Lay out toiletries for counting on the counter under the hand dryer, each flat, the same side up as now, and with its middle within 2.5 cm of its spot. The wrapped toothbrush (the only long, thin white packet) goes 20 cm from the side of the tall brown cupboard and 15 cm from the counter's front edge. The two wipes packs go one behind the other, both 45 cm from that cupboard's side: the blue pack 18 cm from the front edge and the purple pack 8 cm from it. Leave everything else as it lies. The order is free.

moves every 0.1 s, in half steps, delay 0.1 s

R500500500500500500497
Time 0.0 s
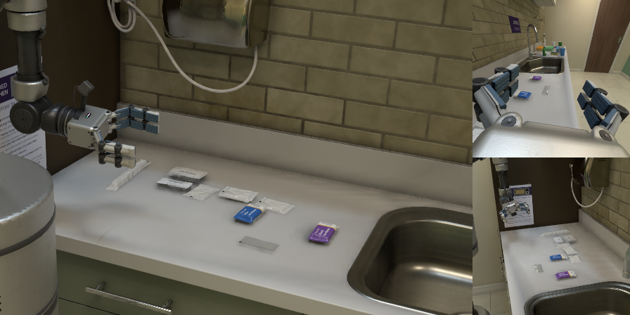C521 R463636625596509475473523406120e400549630

R507504504505502503500
R521512509513506507494
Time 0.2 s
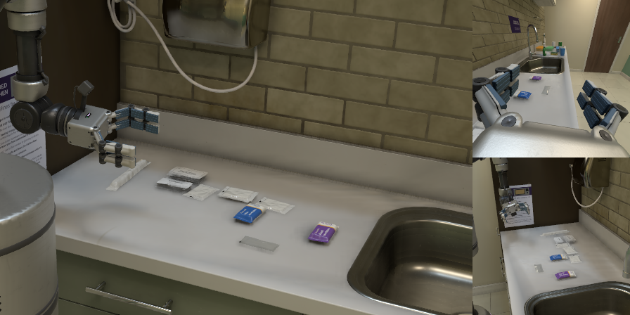C521 R464637625596510475473524407117e400549630

R534516512522508511500
R540520513528510514495
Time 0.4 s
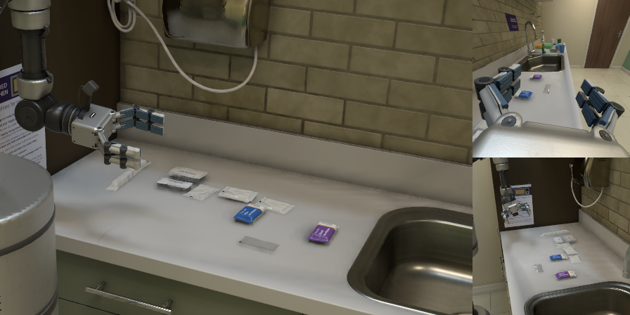C521 R467638626595515473469529410113e403548629

R538520515531510517500
R536520514531512517496
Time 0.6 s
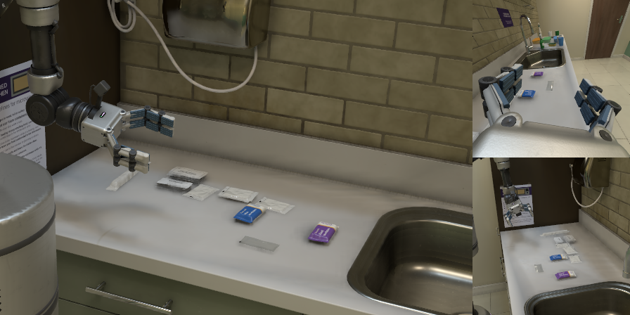C521 R471641628593524471464537414110e406546627

R536520514533512518500
R534520514531512517496
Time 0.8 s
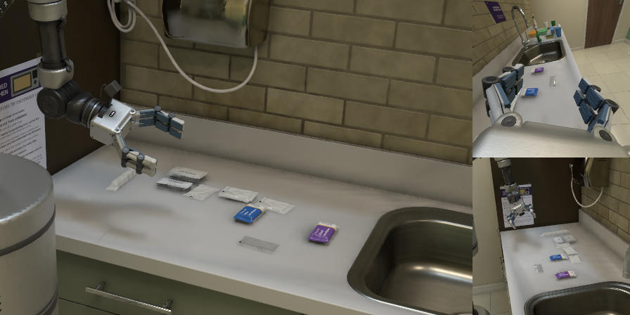C521 R474642629590530470459542419106e408545626

R530518513531510515500
R528516512531510515497
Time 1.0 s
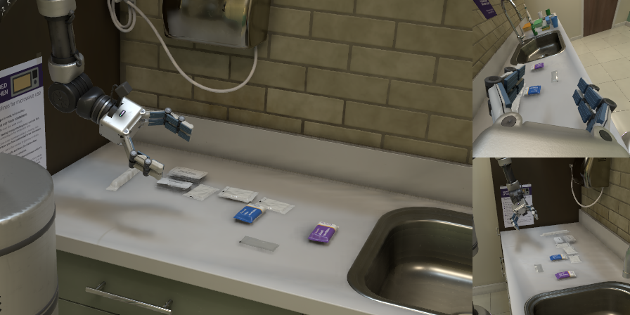C521 R478645631586541470452550428103e413542622

R528516512531512517500
R530516513533512518497
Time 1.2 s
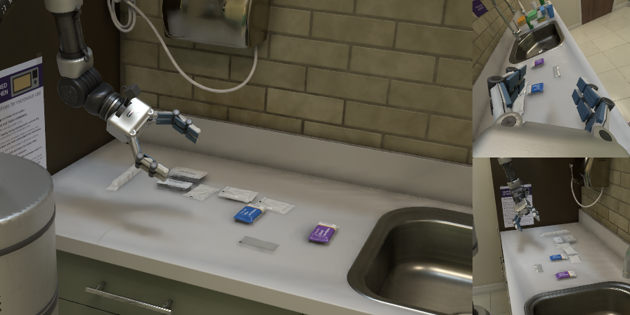C521 R481646632582549472446555436101e415539620

R528516510533510518500
R528516510531510517497
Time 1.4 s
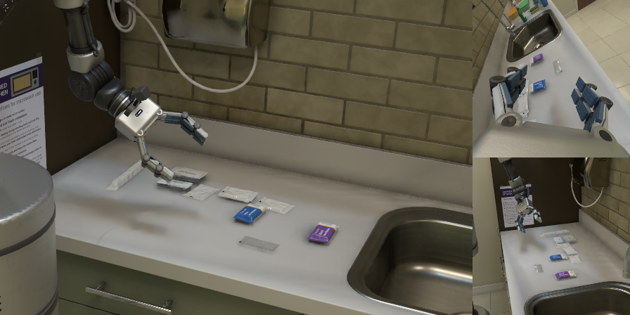C521 R484648633578557475440558445098e418537617

R526516512531512517500
R526516512531512517497
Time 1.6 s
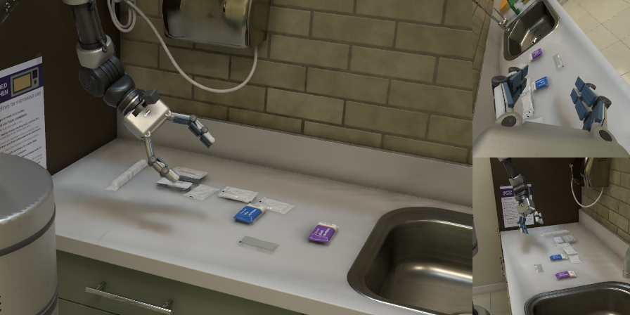C521 R487650634573564478434560454095e421536614

R526516512531512515500
R526516510533512516497
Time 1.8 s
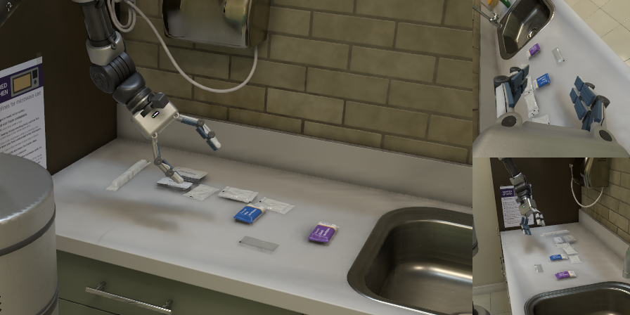C521 R490651636569571483429560464093e424535612

R526516512533510518500
R526516512531510517500
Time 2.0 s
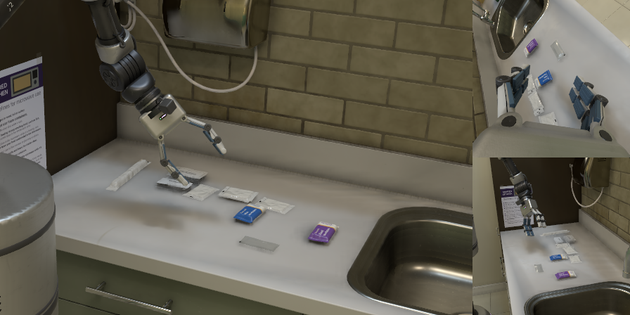C521 R492653637563576489424559474090e427534609

R524516512531512517500
R524516512531512515495
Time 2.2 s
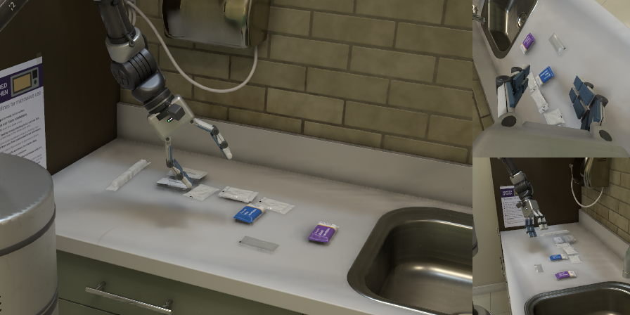C521 R495655638558581495419557484090e430534606

R526514510531512515500
R526516510531512517495
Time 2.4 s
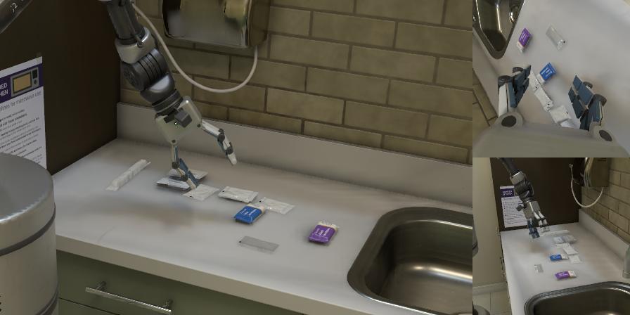C521 R497656639555583500417555491085e431534605

R526518512533512518500
R526518512533510516497
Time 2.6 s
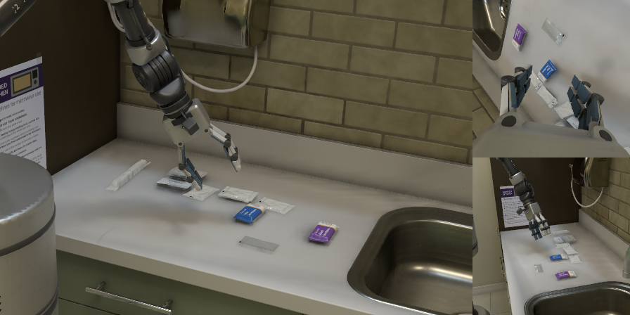C521 R500658641549587509413548504082e436535602

R526518512531510515500
R528518512531512517497
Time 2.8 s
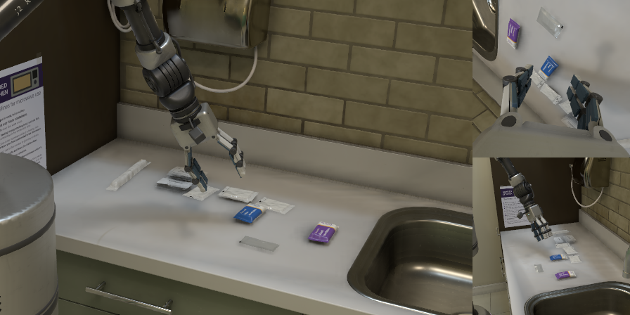C521 R502660641545588515411544510079e438535600

R528518514531512517500
R530520513531512517497
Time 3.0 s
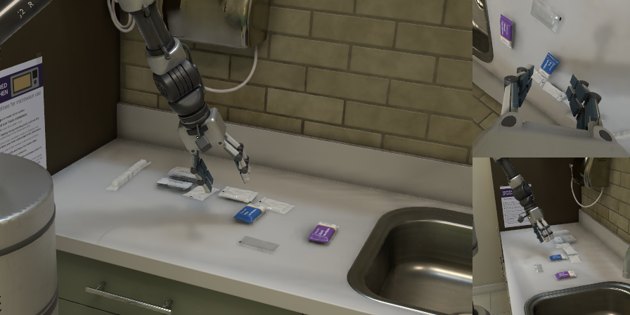C521 R506662643540588525409535521076e444538597

R530520513531512515500
R532522513533512518496
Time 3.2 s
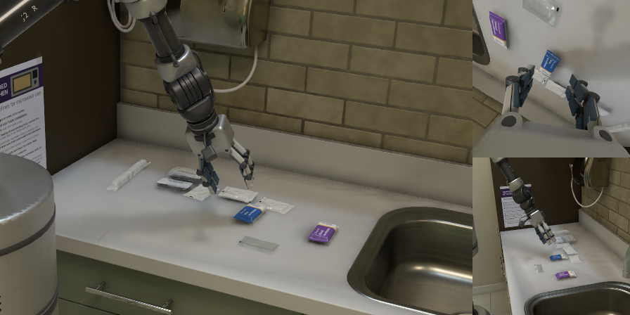C521 R509665644536587533408527528073e447541596

R534522514533510518500
R534526514531510515496
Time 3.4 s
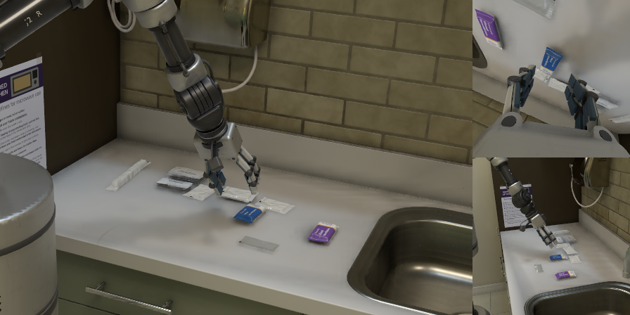C521 R512667646532585542408517534070e452545593

R534526514529512515500
R533526516528510514500
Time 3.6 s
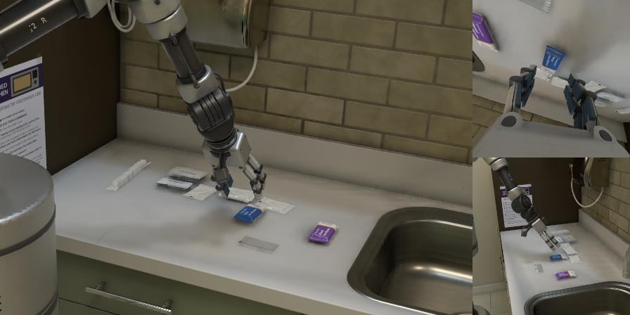C521 R515670647529582550409508540066e456550592

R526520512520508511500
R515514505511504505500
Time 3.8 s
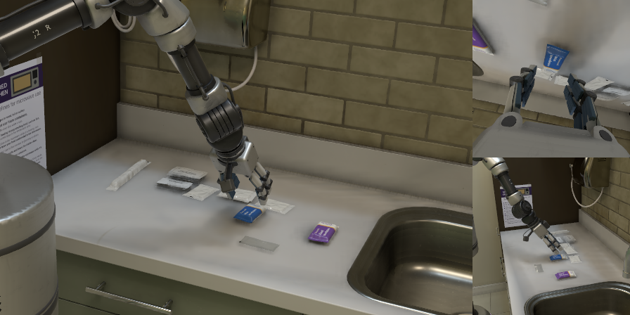C521 R518672649527579555410501543066e459554591

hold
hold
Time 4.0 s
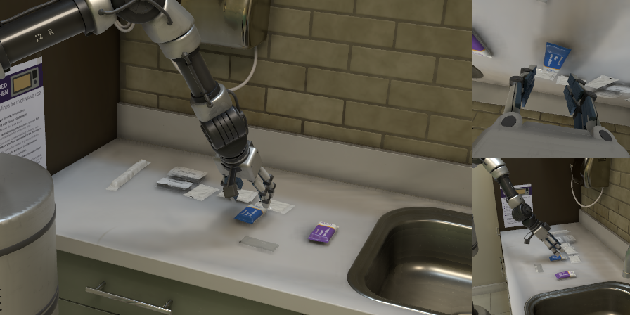C521 R519673649527578557410500543066e460556590

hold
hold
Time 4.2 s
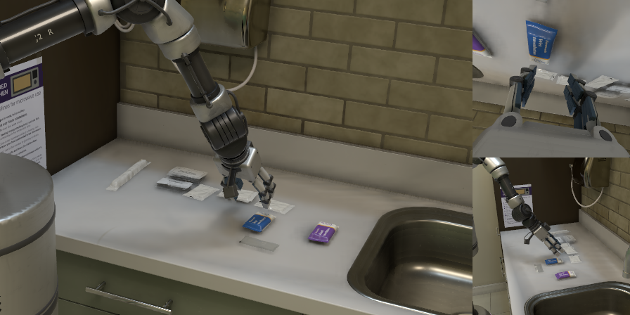C521 R519673649527578557410500543066e460556590

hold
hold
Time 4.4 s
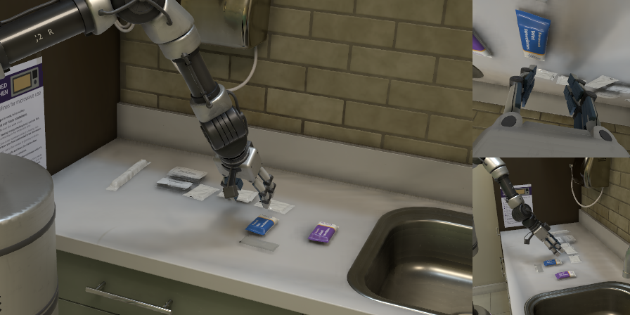C521 R519673649527578557410500543066e460555590

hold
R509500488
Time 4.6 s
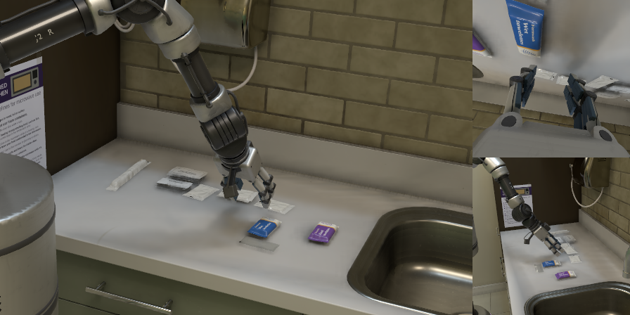C521 R519673649527578556410500543066e460555590

R516500473
R524500458500498500500
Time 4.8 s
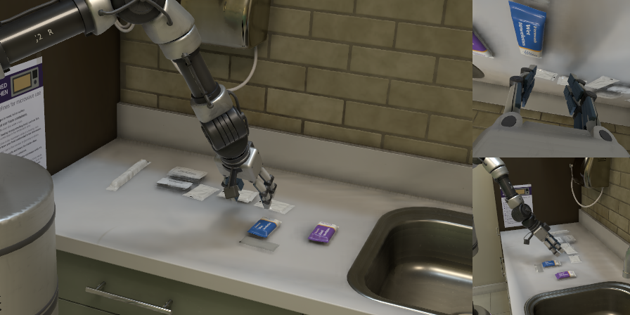C521 R520673647527578556410500543066e461556589

R527500453
R520500464
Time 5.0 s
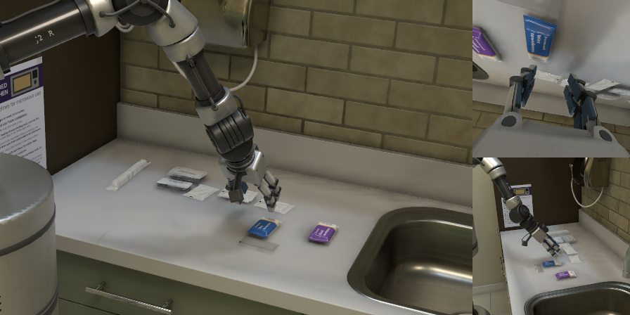C521 R523673642527578557409500542066e462556586

R510500482
R503500495
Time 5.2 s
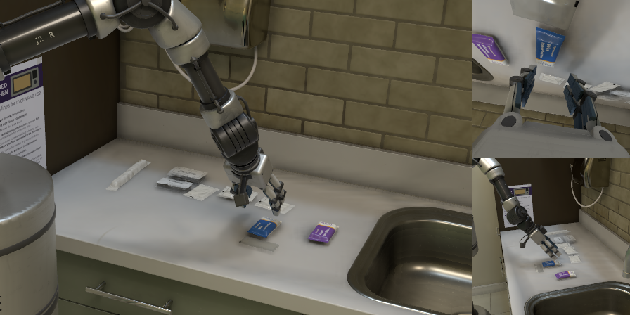C521 R524673639527578557409500542066e463556584

hold
hold
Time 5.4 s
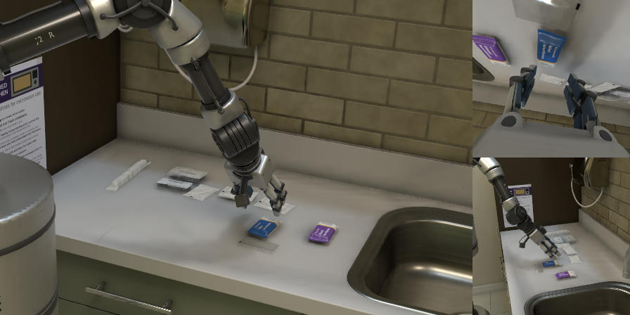C521 R525673639527578557409500542066e463556584

R506502491500500500497
R514504483500500500496
R517504477500502500500
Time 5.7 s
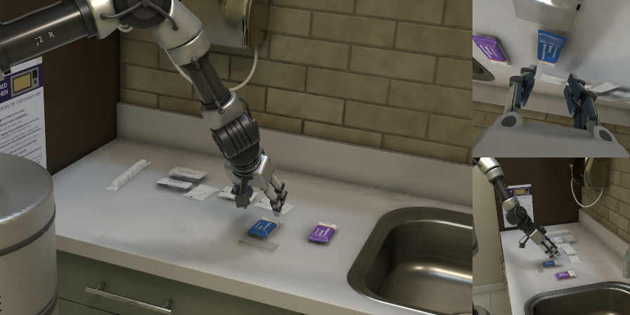C521 R525673638527578557409500542063e464557583

R517504479
R509502486500502500500
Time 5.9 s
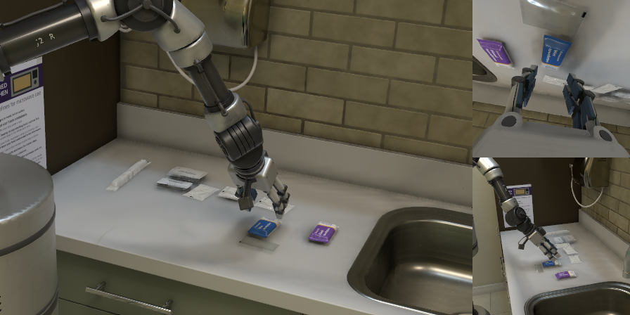C521 R527673636527578557410500543062e464557582

hold
hold
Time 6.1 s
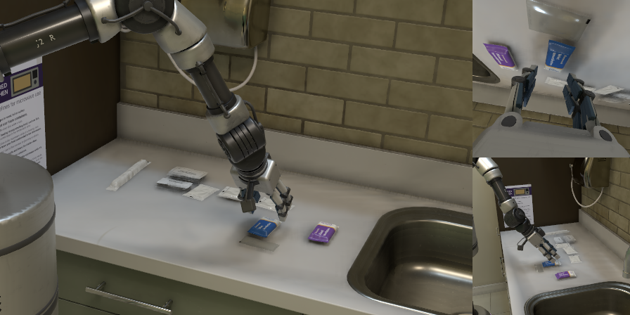C521 R528674635527578556410500543062e465557581

hold
R500502500
R502506500
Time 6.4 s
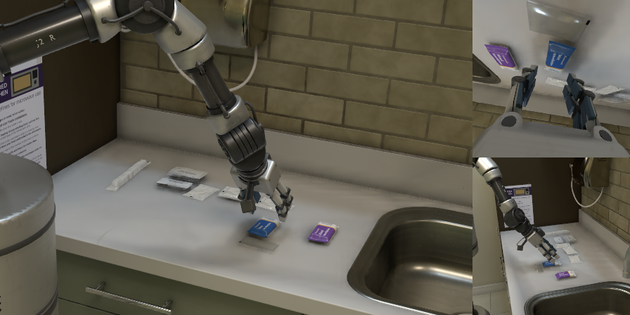C521 R528673635527578556410500544062e465557581

R500510500
R500512500
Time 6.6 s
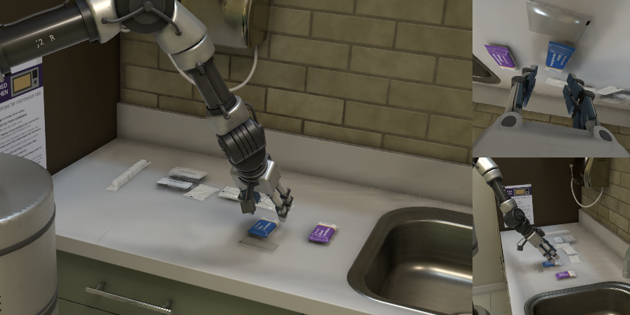C521 R528674635527578556410500544062e465558581

R500512500
R500512500
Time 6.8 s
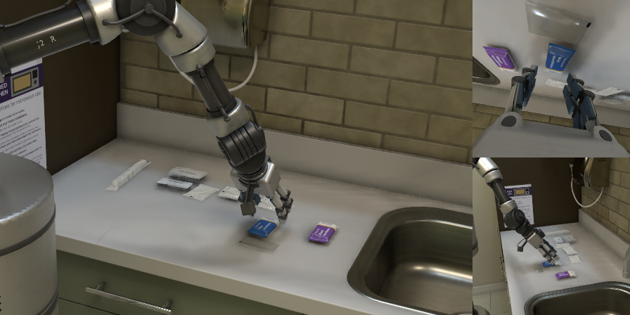C521 R528676635527578556410500543062e465559581

R500512500
R500512500
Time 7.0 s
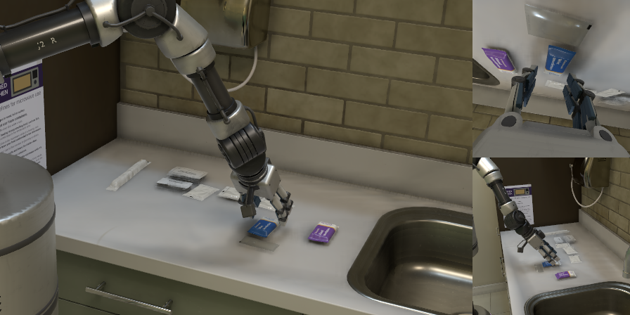C521 R528676635527578556410500543062e466560581

R500512500
R500512500
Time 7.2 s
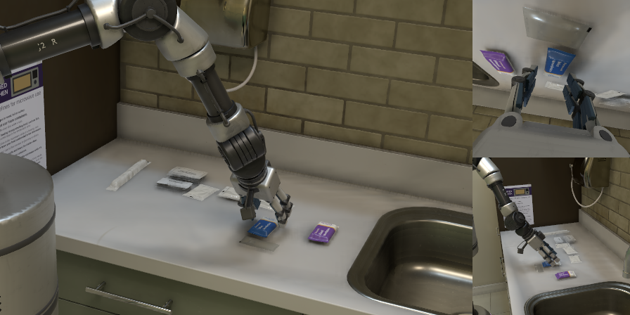C521 R528678635527578556410500544062e466561582

R500512500
R500512500
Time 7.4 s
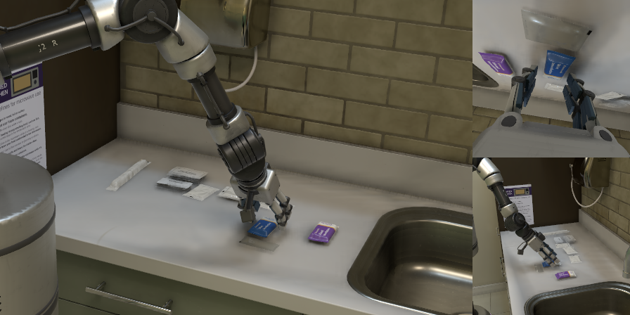C521 R528679635527578556410500543062e466562582

R500512500
R500512500
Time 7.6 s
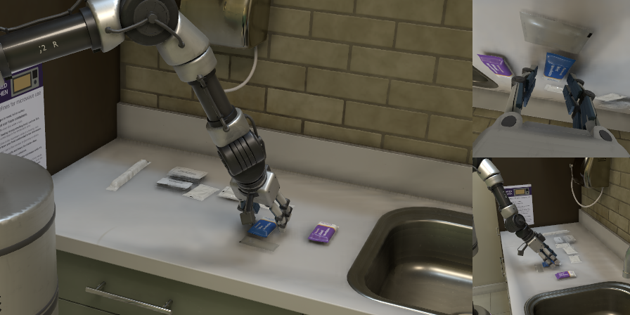C521 R528681635527578556410500544062e467563582

R500512500
R500500500
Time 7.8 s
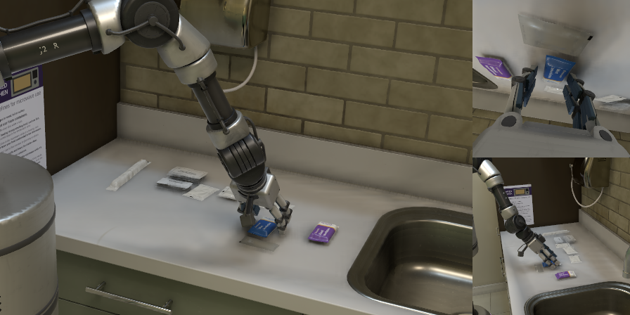C521 R528681635527578557410500544062e467564582

hold
hold
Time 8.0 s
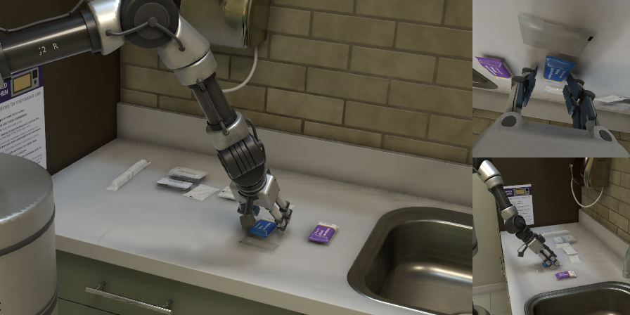C521 R528681635527578556410500544062e467564582

hold
hold
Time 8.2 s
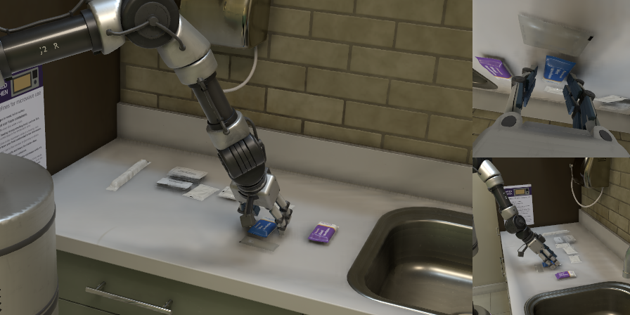C521 R528681635527578556410500544062e467564582

hold
R500500500500500500466
hold
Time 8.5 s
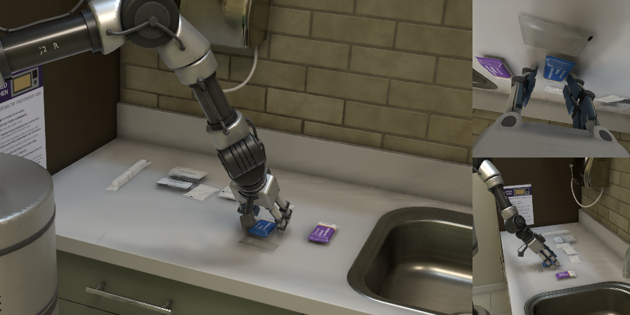C521 R528681635527578556410500544062e467564582

hold
hold
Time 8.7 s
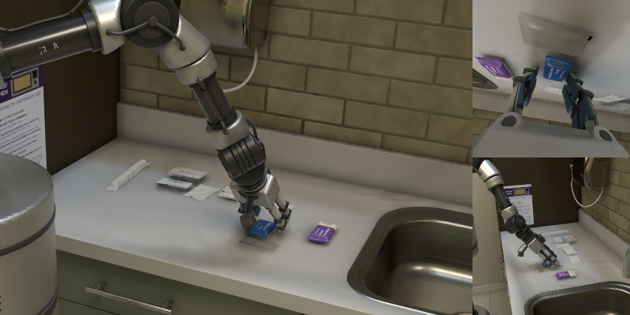C521 R528681635527578556410500544052e467564582

hold
hold
